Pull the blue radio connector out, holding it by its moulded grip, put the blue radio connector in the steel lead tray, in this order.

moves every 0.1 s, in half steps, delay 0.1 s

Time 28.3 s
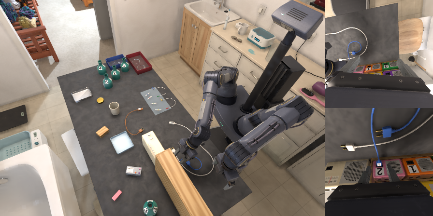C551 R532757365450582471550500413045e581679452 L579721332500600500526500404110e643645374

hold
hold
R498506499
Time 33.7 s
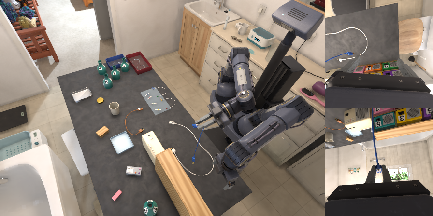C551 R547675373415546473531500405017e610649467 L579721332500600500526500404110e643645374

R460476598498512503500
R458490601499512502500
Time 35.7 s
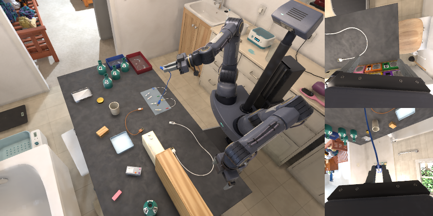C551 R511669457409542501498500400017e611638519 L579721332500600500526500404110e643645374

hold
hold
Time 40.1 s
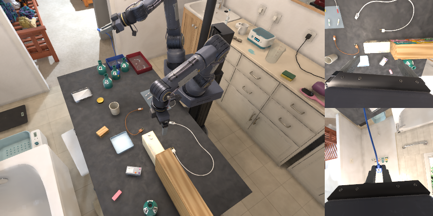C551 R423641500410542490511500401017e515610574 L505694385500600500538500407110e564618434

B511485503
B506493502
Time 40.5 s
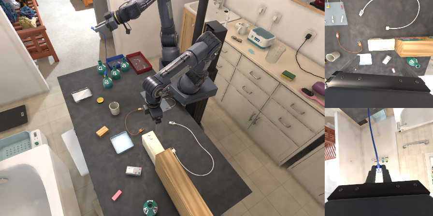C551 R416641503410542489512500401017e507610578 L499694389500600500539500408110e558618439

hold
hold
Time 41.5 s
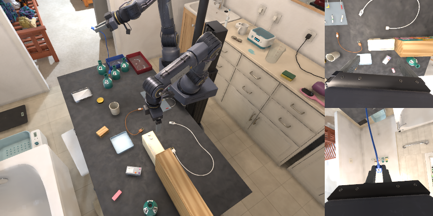C551 R416641503410542489512500401017e507610578 L499694389500600500539500408110e558618438

hold
hold
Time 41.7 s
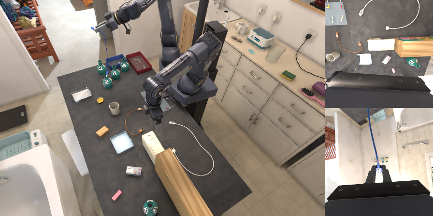C551 R416641503410542489512500401017e507610578 L500694389500600500539500408110e558618438

R502516501
R502536501500500497500
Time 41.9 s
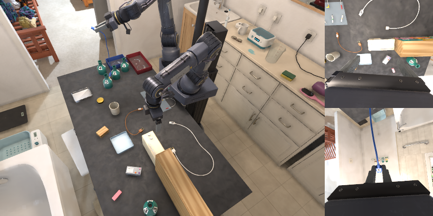C551 R416641503410542489512500401017e507610578 L500694389500600500539500408110e558618438

R502564501500500493500
R503586502502500491500
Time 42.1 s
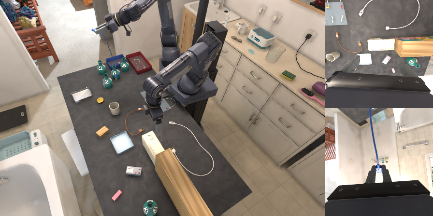C551 R416645502410543489512500401017e506610577 L500694389500600500539500408110e558618438

R504602501502500491500
R504608501500498490500
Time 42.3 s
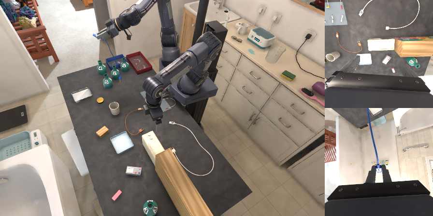C551 R416654502412546490512500401017e505610575 L500694389500600500539500408110e558618438

R503612500501498488500
R503608500501500488500
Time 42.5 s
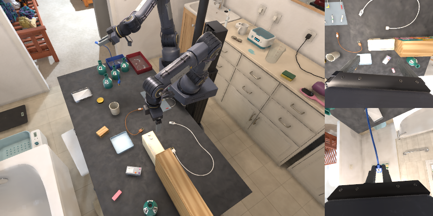C551 R416666502413549489512500401017e504611573 L500694388500600500539500408110e558618438

R497610500501500488500
R490606500501500488500
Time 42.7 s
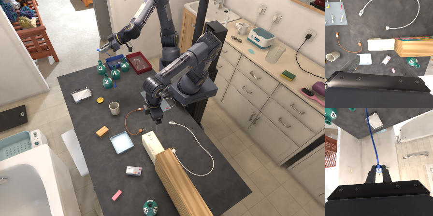C551 R416678502416553490512500401017e502611568 L500694389500600500539500408110e558618438

R474602501501500486500
R460600500501498486500
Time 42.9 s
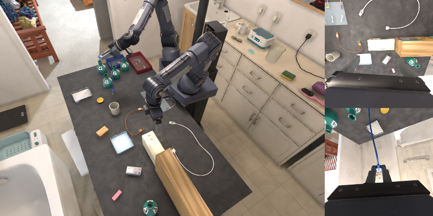C551 R415689502418556490512500401017e498613563 L500694388500600500539500408110e558618438

R444588500501498486500
R434580500502500484500
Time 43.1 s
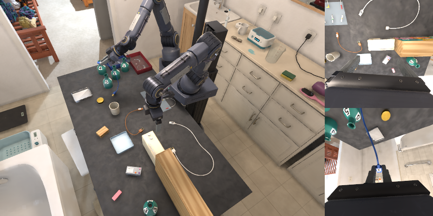C551 R411700501421561490512500401017e493615557 L500694388500600500539500408110e558618438

R429578501502500484500
R428576498501498486500
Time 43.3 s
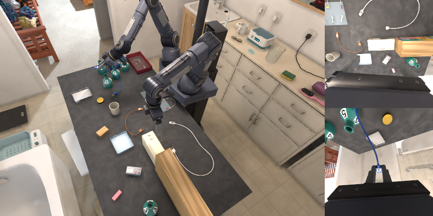C551 R404709501425565491512500401017e486620551 L500694388500600500539500408110e558618438

R428574498499498484500
R427574500501500483500
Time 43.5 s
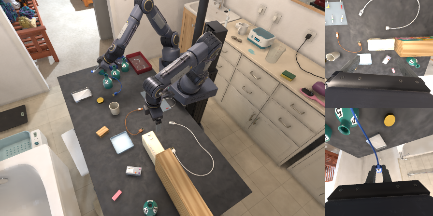C551 R396718501429570491512500401017e479625548 L499694388500600500539500408110e558618438

R427574500502500484500
R427574500501500486500
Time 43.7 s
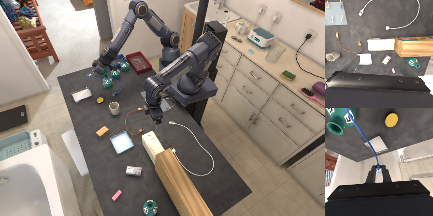C551 R388726500433574492512500401017e471632547 L500694388500600500539500408110e558618438

R427572497501500486500
R427572497502498484500
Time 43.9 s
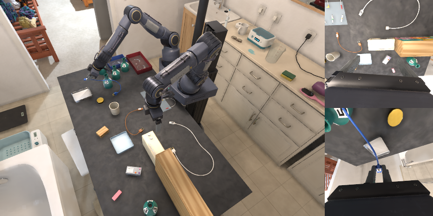C551 R380735500438578493512500401017e462641547 L499694388500600500539500408110e558618438

R428574498501498486500
R434574500500500487500
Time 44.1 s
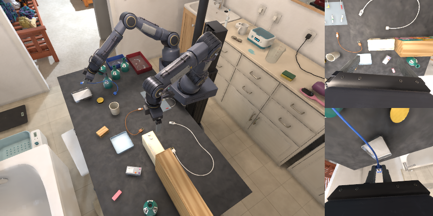C551 R372743500443582493512500401017e454652547 L500694388500600500539500408110e558618438

R450574502500500490500
R466570502500500493500
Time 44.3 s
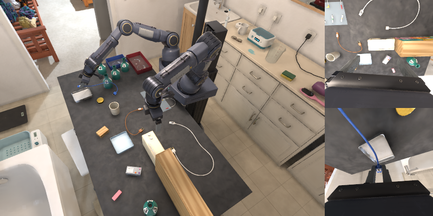C551 R364751499447585493512500401017e448664547 L499694389500600500539500408110e558618438

R483562499
R493556500
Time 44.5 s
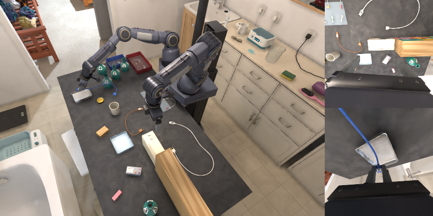C551 R360759500450586494512500401017e446674546 L499694389500600500539500408110e558618438

R499546502
R500538503500500500500
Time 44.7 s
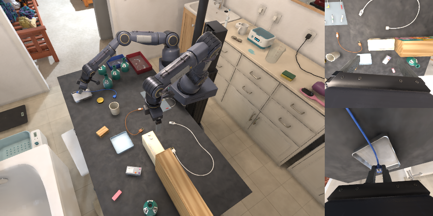C551 R359766499450587494512500401017e445679545 L499694389500600500539500408110e558618439

R502520501
hold
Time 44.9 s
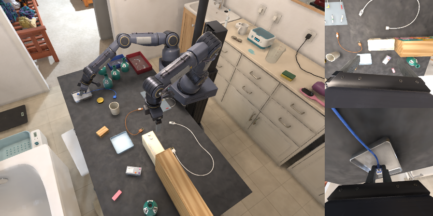C551 R359770499450587494512500401017e445683544 L500694389500600500539500408110e558618439

hold
hold
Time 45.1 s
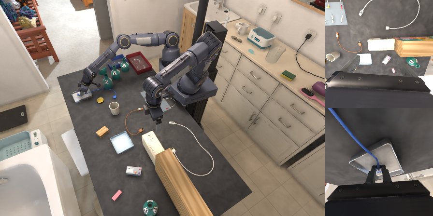C551 R359771499450587494512500401017e445684544 L500694389500600500539500408110e558618438

R502498501
R502498501500500500523
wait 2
